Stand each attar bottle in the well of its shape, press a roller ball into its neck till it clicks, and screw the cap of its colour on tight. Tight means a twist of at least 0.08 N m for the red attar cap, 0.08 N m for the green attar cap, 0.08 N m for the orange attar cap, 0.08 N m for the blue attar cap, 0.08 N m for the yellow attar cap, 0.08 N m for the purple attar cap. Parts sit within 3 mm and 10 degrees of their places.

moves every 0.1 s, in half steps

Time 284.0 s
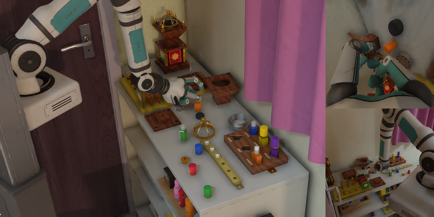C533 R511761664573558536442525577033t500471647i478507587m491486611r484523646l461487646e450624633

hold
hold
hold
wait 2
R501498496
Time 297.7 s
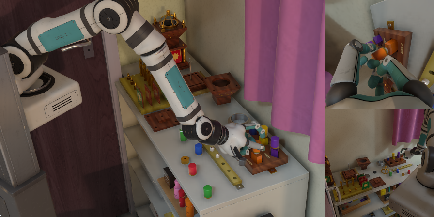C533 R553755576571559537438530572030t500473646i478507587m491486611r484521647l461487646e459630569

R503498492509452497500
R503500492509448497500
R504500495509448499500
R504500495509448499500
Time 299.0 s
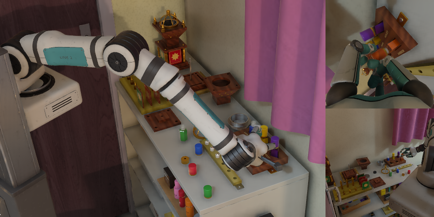C533 R554755575534553577406526524027t500476646i478507587m491486611r486520647l461487646e462655559

hold
Rt500505500r504494498
Rt500508498r507491496
Rt500511497r509488494
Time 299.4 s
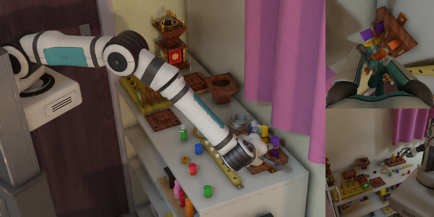C533 R554755575535553577406526524021t500482648i478507587m491486611r489517649l461487646e462655559

Rt500513495r509486493
R497500501t500514493r510484491
Rt500515490r509482489
hold
hold
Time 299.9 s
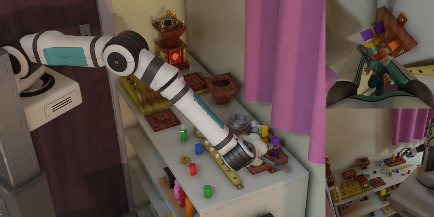C533 R554755575535553577406526524020t500484647i478507587m491486611r489518649l461487646e462655559

hold
R497500503500508500500
R495500503500520500500
R492500504501532498500
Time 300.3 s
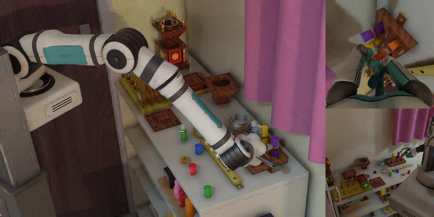C533 R554755575538553576408526528020t500484646i478507587m491486611r488518649l461487646e462652559

R492500506501540498500
R492500506500544500500
R492500506499544502500
R492500506498544499500
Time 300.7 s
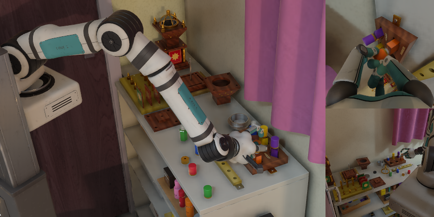C533 R554755575561552559422526557020t500485646i478507587m491486611r489518649l461487646e460640562

R491500508498546499500
R493500508500546500500
R493500508500544500500
R496500507500544500500
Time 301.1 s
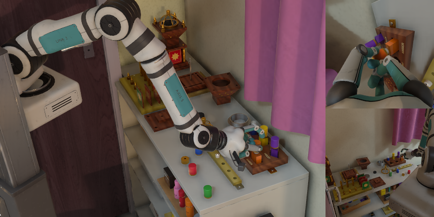C533 R553755576577552536445526580020t500484646i478507587m491486611r488518649l461487646e459632569

R495500509499546502500
R495500509497546501500
R497500509498546499500
R497500508500546500500
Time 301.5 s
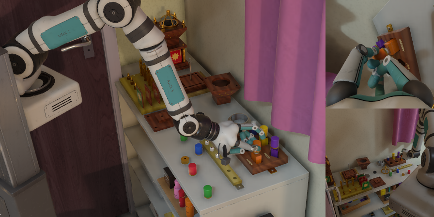C533 R553755576585553508475526593020t500484646i478507587m491486611r488518649l461487646e460628579

R497500508500546500500
R499500508498546499500
R499500510498546499500
R499500508500546500500
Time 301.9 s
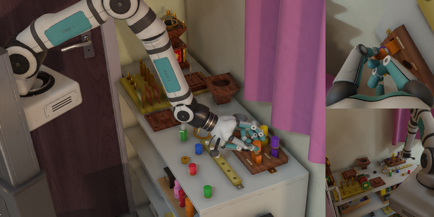C533 R553755577583553480507526596020t500484646i478507587m491486611r488518649l461487646e462628592

R501500509500546500500
R501500509498546499500
R501500509498546499500
R502500507500546500500
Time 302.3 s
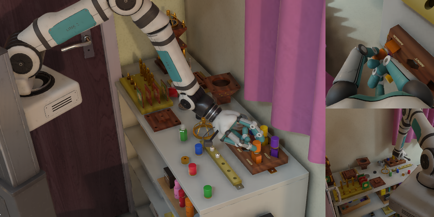C533 R553755578571552453538526589020t500485646i478507587m491486611r488518649l461487646e463631603

R504500508500546500500
R504500506500546500500
R504500506500544500500
R504500506500544500500
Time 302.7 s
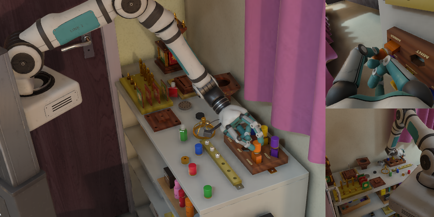C533 R553755579552553433565526571020t500485646i478507587m491486611r487518649l461487646e465637610

R507500504500546500500
R507500504500546500500
R505500504500544500500
R505500504500536500500
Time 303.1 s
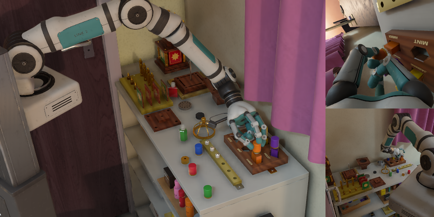C533 R553755579527553420585526546020t500485646i478507587m491486611r487518649l461487646e467649614

R504500501500526500500
R500500500500514500500
hold
hold
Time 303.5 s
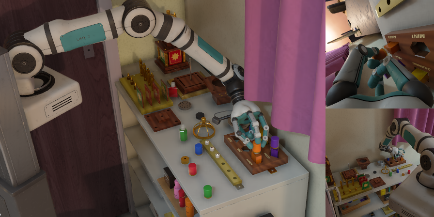C533 R554755579517553417590526536020t500485646i478507587m491486611r487518649l461487646e468654614

Rt500489500r498502500
Rt500487497r497504500
Rt500487497r497505500
Rt500491499
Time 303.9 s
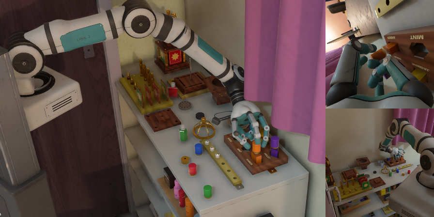C533 R554756579517553417590527536030t500473644i478507587m491486611r485520649l461487646e468655615

Rt500499502r501500500
Rt500503503r501499499
R500496500
Rr500500498
